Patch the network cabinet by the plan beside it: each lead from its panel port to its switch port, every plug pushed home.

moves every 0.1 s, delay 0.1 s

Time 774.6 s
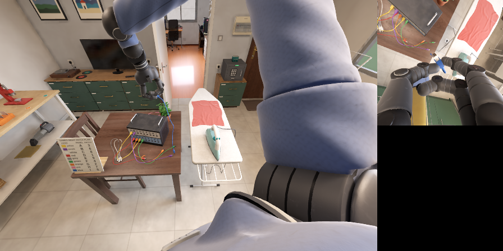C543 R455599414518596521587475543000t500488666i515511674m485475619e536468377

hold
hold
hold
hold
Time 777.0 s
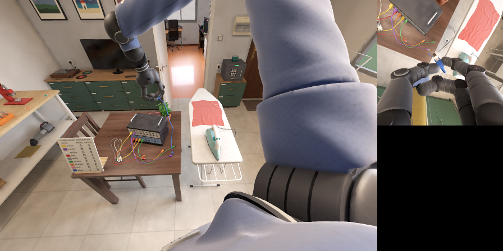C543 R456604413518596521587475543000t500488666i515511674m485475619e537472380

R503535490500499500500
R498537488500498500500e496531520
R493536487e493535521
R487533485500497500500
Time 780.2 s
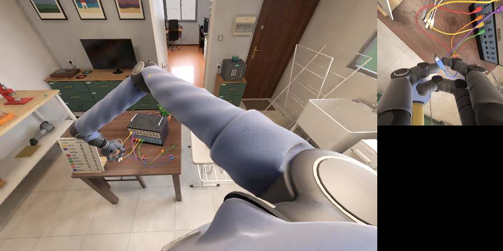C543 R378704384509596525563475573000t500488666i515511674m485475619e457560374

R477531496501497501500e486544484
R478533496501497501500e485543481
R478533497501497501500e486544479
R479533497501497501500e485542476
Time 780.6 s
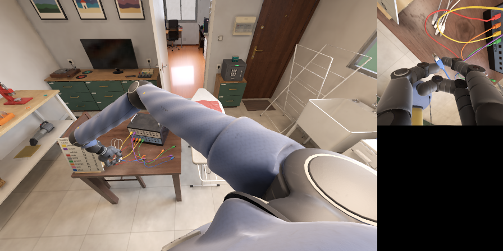C543 R368718383508596526560475576000t500488666i515511674m485475619e451577367

R480532498501497501500e485542474
R480533497e485543470
R482534497e483541465
R484530498501499501500
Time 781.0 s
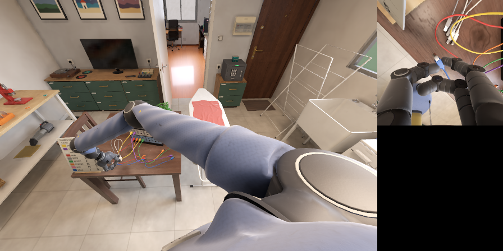C543 R359732383507596526558475578000t500488666i515511674m485475619e445594355

R485524498
R489516498
R494508499
R498503500
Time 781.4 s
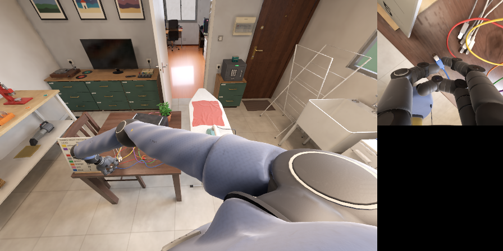C543 R354742383507596526557475578000t500488666i515511674m485475619e440602344

R499501499
R500500500
R500499499500500500500
hold
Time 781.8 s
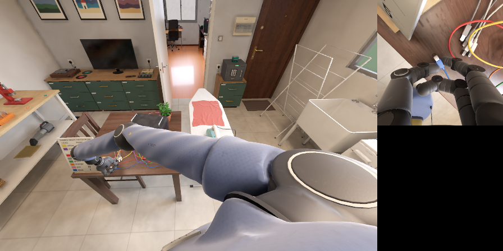C543 R353743383506596526557475578000t500488666i515511674m485475619e439603342

hold
hold
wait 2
R503498500
hold
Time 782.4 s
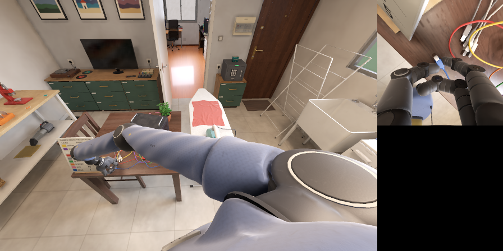C543 R353743383506596526557475578000t500488666i515511674m485475619e439603343

hold
hold
Rt500484504i500510500
Rt500486502i500512501
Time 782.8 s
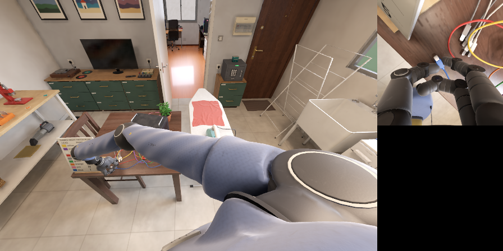C543 R353743383506596526557475578000t500486666i515512674m485475619e439603343

Rt500489500i500514502
R502499499t500488499i500509503
Ri500501502
Rt500496500i500497501
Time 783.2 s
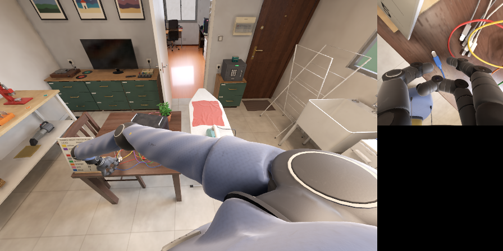C543 R354743383506596526557475578006t500471666i515524677m485475619e440603343

Rt500501500
Rt500506499
Rt500510498
Rt500508499
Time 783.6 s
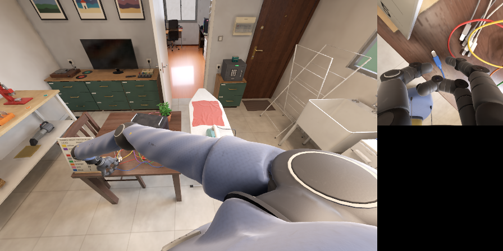C543 R354743383506596526557475578000t500475665i515521677m485475619e440603343

Rt500500502i500500501
Rt500495503
R501496499t500494503
R501487499t500496502
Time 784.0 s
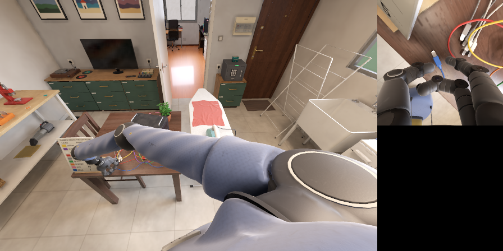C543 R354743383506596526557475578000t500475667i515521678m485475619e440602343

R500477499t500497501
R500472499t500499501
R501475499
R502483500
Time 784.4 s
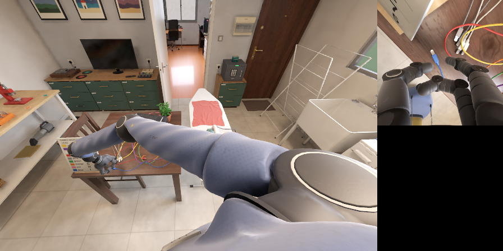C543 R354733383506596527557475578003t500472669i515521678m485475619e442595350

hold
R500497499
R500498499
hold
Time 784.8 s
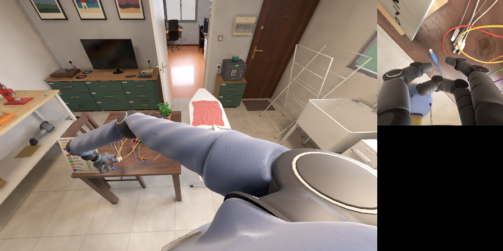C543 R354732383506596526557475578003t500473669i515521678m485475619e442593351

hold
R501498499499499507500
R502496500498498513500
R504494502497498517500e544487550
R503497499496497520500
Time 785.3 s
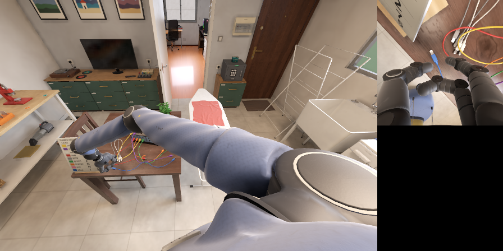C543 R354731383495597525559483579003t500473669i515521678m485475619e453589365

R504498500496497523500
R504500499496497525500
R504500498496498528500
R504501497498501530500
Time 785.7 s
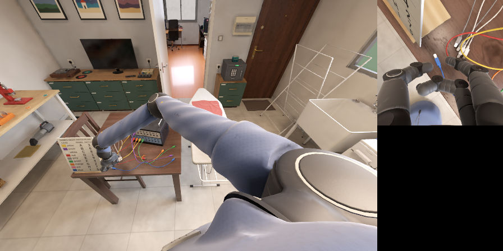C543 R354731383464591519557506582003t500473669i515521678m485475619e478591383

R503502497503507530500
R503505495507511525500
R503512495508511517500
R501516496507509509500
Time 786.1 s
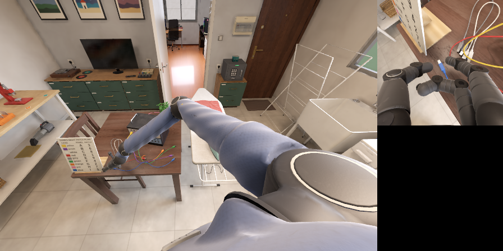C543 R353732381437572529561523576003t500473669i515521678m485475619e492603386

R500513497504505504500
R500505498502502502500
hold
hold
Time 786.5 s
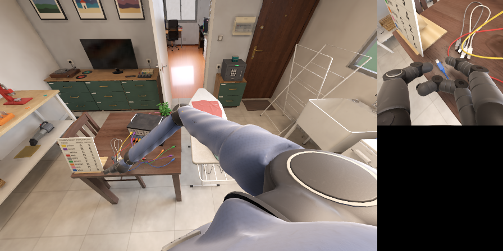C543 R354736381435567536564522573003t500473669i515521678m485475619e492607384

hold
hold
hold
hold
R499499499
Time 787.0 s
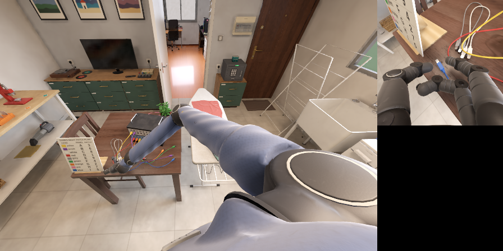C543 R354736381435567536564523573003t500473669i515521678m485475619e492608384

R498499499
hold
hold
Rt500505499i500496500
Rt500507499
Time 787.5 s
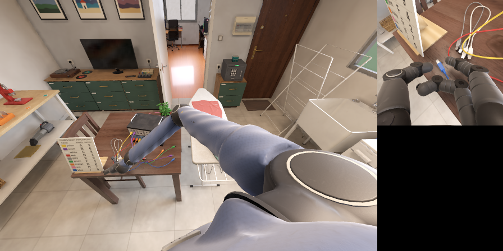C543 R354736381435567536564523573001t500473669i515520678m485475619e492608384

Ri500496500
hold
hold
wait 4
R502507498500500501500
